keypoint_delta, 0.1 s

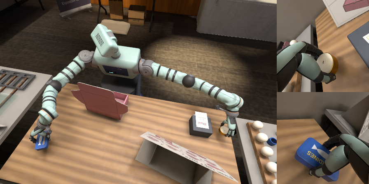R -518 839 302, 6 97 -23, -97 1 -23, 55, tips 13 5 105, 18 72 105, 4 73 105. L 566 837 379, 0 100 0, -11 0 99, 49, tips 13 -10 104, 17 -73 106, 3 -71 105. Base. Camera 1689, 3 78 62, 100 -4 0

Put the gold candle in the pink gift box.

R500498500485499496514499503t501517499i500488499m500494499 L500498500502500486499500514t501484498i500509500m500509499 B500500500
